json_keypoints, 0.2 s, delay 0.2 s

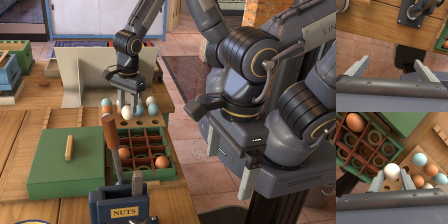R 398 -214 128, 1 0 -100, 60 -80 0, 40. L 327 302 269, 0 0 -100, 0 -100 0, 110. Base. Camera 593 659 631, -32 -81 -50, -94 33 6
{"right": {"points": [397.6, -213.6, 248.0, 380.1, -189.7, 127.9, 416.3, -237.9, 128.2]}, "left": {"points": [327.3, 301.8, 388.8, 327.1, 236.7, 268.9, 327.1, 366.7, 268.8]}, "base": [0.0, 0.0, 0.000]}

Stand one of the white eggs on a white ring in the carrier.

{"right": {"points": [397.0, -107.6, 249.0, 380.3, -84.7, 129.0, 414.6, -130.3, 129.1]}, "left": {"points": [327.4, 302.3, 388.6, 327.3, 237.2, 268.7, 327.3, 367.2, 268.6]}, "base": [0.0, 0.1, 0.000]}
